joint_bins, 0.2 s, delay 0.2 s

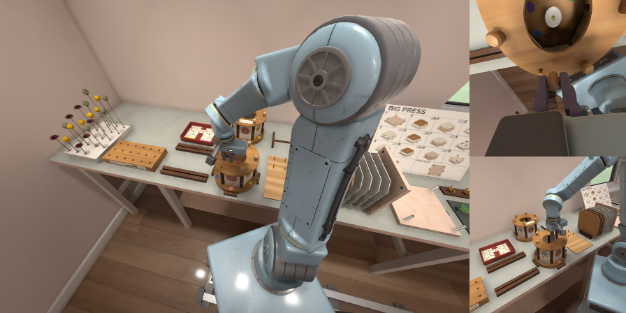R joints 25 10 40 126 -24 55 37, 407 70 994, 1 -1 -100, -50 -87 0, 17. Torso joints 473. Base. Head -18 49. Camera 14 161 1457, 63 -20 -75, -31 -95 0

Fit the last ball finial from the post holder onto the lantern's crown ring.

126 129 128 127 127 128 130 0 128 128 128 128 128 128
